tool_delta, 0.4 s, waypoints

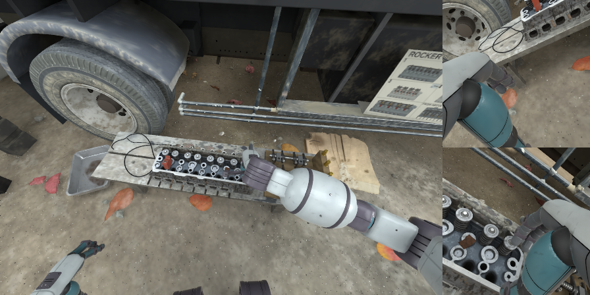R 110 678 343, 0 100 1, 16 -1 99, 65, tips 21 15 153, 34 100 155, 9 101 155. L -431 696 -18, 0 100 0, 10 0 -100, 119, tips 21 13 152, 30 -130 154, 6 -130 154. Base. Head -6 55. Camera 1189, 0 82 57, 100 0 0

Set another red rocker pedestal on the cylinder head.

R335495518501499501501t500500500i500501500m500501500 L500500500500500500500 B500500500
